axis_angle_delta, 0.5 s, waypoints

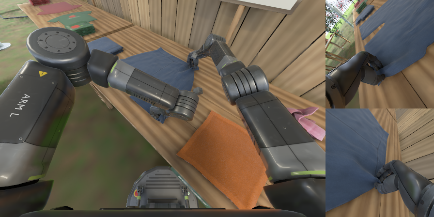R 780 -198 817, 8 -11 -99, 85 53 1, 14, tips 16 31 125, 21 66 125, 4 54 125, -12 54 122, -28 56 109. L 415 -3 816, 1 0 -100, -74 -67 -1, 17, tips 15 -32 125, 22 -65 125, 4 -62 125, -12 -55 122, -28 -54 109. Base. Head 0 47. Camera 146 0 1262, 56 0 -83, 0 -100 0

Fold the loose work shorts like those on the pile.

right position: -0.1 -0.1 -0.4; rotation: -0.48 0.87 0.00 0.4; gripper: 0.0; thumb: -0.1 0.4 0.0; index: 0.0 -0.9 0.0; middle: 0.0 -0.7 0.1; ring: 0.0 -0.7 0.0; little: 0.0 -0.6 0.0
left position: 0.0 0.1 -0.3; rotation: -0.29 0.91 -0.30 0.4; gripper: 0.0; thumb: 0.0 -1.1 -0.1; index: -0.1 1.0 0.0; middle: 0.0 0.9 0.0; ring: 0.0 0.8 0.0; little: 0.0 0.5 0.0
base: 0.0 0.0 0.0
head: 0.1 0.0
